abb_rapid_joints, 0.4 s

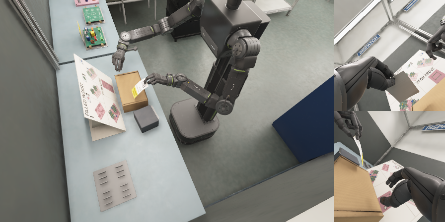R joints 36 26 -27 68 102 -49 -71, 632 -122 1002, 32 52 -79, 41 67 61, 33, tips 13 17 105, 20 62 105, 5 62 106, -8 34 55, -18 32 50. L joints 10 26 -50 112 -77 -47 88, 517 62 1046, 91 -7 -41, -40 11 -91, 0, tips 12 -34 104, 19 -42 105, 5 -43 104, -8 -35 47, -18 -35 43. Torso joints 840. Base. Camera 680 694 1839, -23 -45 -86, -94 35 7
T_ROB_R: MoveAbsJ [35.8,25.9,-26.7,68.5,101.7,-49.5,-71.2], vmax, fine, tool0;
T_ROB_R: g_MoveTo 33.0;
T_ROB_R: Set_thumb [12.8,16.6,104.7];
T_ROB_R: Set_index [19.6,62.1,105.5];
T_ROB_R: Set_middle [5.2,62.2,105.8];
T_ROB_R: Set_ring [-7.9,33.7,55.0];
T_ROB_R: Set_little [-18.3,32.5,50.2];
T_ROB_L: MoveAbsJ [9.6,26.3,-49.9,112.2,-76.7,-46.6,88.2], vmax, fine, tool0;
T_ROB_L: g_MoveTo 0.0;
T_ROB_L: Set_thumb [12.4,-33.6,103.8];
T_ROB_L: Set_index [19.2,-42.2,104.7];
T_ROB_L: Set_middle [5.0,-43.3,104.3];
T_ROB_L: Set_ring [-8.5,-35.1,47.2];
T_ROB_L: Set_little [-18.3,-35.0,42.9];
Set_torso [840.4];
Set_base [0.0,0.0,0.0];

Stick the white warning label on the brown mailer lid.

T_ROB_R: MoveAbsJ [35.8,25.9,-26.7,68.6,101.7,-49.5,-71.0], vmax, fine, tool0;
T_ROB_R: g_MoveTo 33.3;
T_ROB_R: Set_thumb [12.7,16.6,104.7];
T_ROB_R: Set_index [19.6,61.6,105.4];
T_ROB_R: Set_ring [-7.9,33.7,54.9];
T_ROB_R: Set_little [-18.2,32.5,50.3];
T_ROB_L: MoveAbsJ [19.0,13.3,-50.6,102.1,-62.0,-45.1,83.5], vmax, fine, tool0;
T_ROB_L: Set_thumb [12.7,-41.4,101.3];
T_ROB_L: Set_index [18.0,-37.0,102.5];
T_ROB_L: Set_middle [4.6,-40.0,102.0];
T_ROB_L: Set_ring [-8.6,-35.2,47.1];
T_ROB_L: Set_little [-18.0,-35.0,42.7];
Set_base [-0.1,-0.2,0.0];
